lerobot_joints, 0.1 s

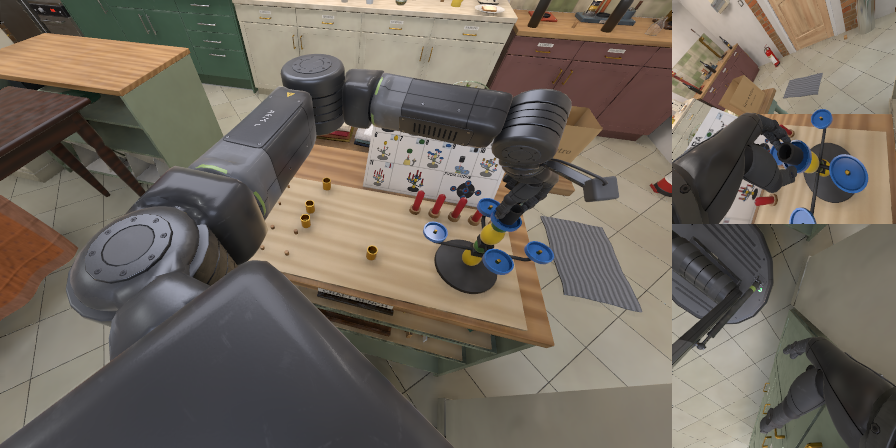R joints -32 12 1 117 0 -108 0, 38 -296 735, -86 -17 -48, 50 -9 -86, 96, tips 15 -12 123, 24 105 124, 6 106 125, -10 40 66, -21 39 60. L joints 91 27 -88 100 62 -71 57, 513 23 1076, -1 0 -100, -94 34 1, 32, tips 14 -24 124, 24 -73 125, 6 -70 124, -10 -43 56, -22 -42 51. Torso joints 370. Base. Head 44 53. Camera 44 52 1454, 43 42 -80, 69 -72 0
{"right_j1.pos": -32.2, "right_j2.pos": 11.6, "right_j3.pos": 0.6, "right_j4.pos": 117.3, "right_j5.pos": 0.4, "right_j6.pos": -108.1, "right_j7.pos": -0.2, "right_grip.pos": 100, "right_thumb_x.pos": 15.0, "right_thumb_y.pos": -12.3, "right_thumb_z.pos": 123.0, "right_index_x.pos": 23.7, "right_index_y.pos": 105.4, "right_index_z.pos": 124.3, "right_middle_x.pos": 6.1, "right_middle_y.pos": 106.3, "right_middle_z.pos": 125.3, "right_ring_x.pos": -10.0, "right_ring_y.pos": 39.8, "right_ring_z.pos": 66.1, "right_little_x.pos": -21.0, "right_little_y.pos": 39.2, "right_little_z.pos": 59.9, "left_j1.pos": 91.4, "left_j2.pos": 27.1, "left_j3.pos": -87.9, "left_j4.pos": 99.5, "left_j5.pos": 61.6, "left_j6.pos": -70.8, "left_j7.pos": 57.3, "left_grip.pos": 34, "left_thumb_x.pos": 14.1, "left_thumb_y.pos": -24.1, "left_thumb_z.pos": 123.9, "left_index_x.pos": 23.9, "left_index_y.pos": -73.2, "left_index_z.pos": 125.4, "left_middle_x.pos": 5.6, "left_middle_y.pos": -70.0, "left_middle_z.pos": 124.1, "left_ring_x.pos": -10.0, "left_ring_y.pos": -43.1, "left_ring_z.pos": 55.9, "left_little_x.pos": -21.9, "left_little_y.pos": -41.7, "left_little_z.pos": 51.1, "t1.pos": 370.0, "forward.pos": 0.0, "left.pos": 0.0, "turn_left.pos": 0.0, "pan.pos": 43.9, "tilt.pos": 53.2}

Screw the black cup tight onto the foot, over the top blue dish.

{"right_j1.pos": -32.2, "right_j2.pos": 11.6, "right_j3.pos": 0.6, "right_j4.pos": 117.4, "right_j5.pos": 0.4, "right_j6.pos": -108.1, "right_j7.pos": -0.2, "right_grip.pos": 100, "right_thumb_x.pos": 14.9, "right_thumb_y.pos": -12.0, "right_thumb_z.pos": 123.1, "right_index_x.pos": 23.1, "right_index_y.pos": 105.6, "right_index_z.pos": 124.3, "right_middle_x.pos": 5.9, "right_middle_y.pos": 106.3, "right_middle_z.pos": 125.3, "right_ring_x.pos": -10.0, "right_ring_y.pos": 39.8, "right_ring_z.pos": 65.9, "right_little_x.pos": -21.6, "right_little_y.pos": 39.3, "right_little_z.pos": 60.5, "left_j1.pos": 92.1, "left_j2.pos": 18.9, "left_j3.pos": -88.6, "left_j4.pos": 96.9, "left_j5.pos": 55.5, "left_j6.pos": -89.9, "left_j7.pos": 87.3, "left_grip.pos": 36, "left_thumb_x.pos": 15.1, "left_thumb_y.pos": -22.1, "left_thumb_z.pos": 123.9, "left_index_x.pos": 23.9, "left_index_y.pos": -72.2, "left_index_z.pos": 125.4, "left_middle_x.pos": 5.6, "left_middle_y.pos": -72.0, "left_middle_z.pos": 125.1, "left_ring_x.pos": -10.0, "left_ring_y.pos": -41.1, "left_ring_z.pos": 58.9, "left_little_x.pos": -20.9, "left_little_y.pos": -39.7, "left_little_z.pos": 54.1, "t1.pos": 370.0, "forward.pos": -0.1, "left.pos": 0.1, "turn_left.pos": 0.0, "pan.pos": 43.9, "tilt.pos": 53.1}
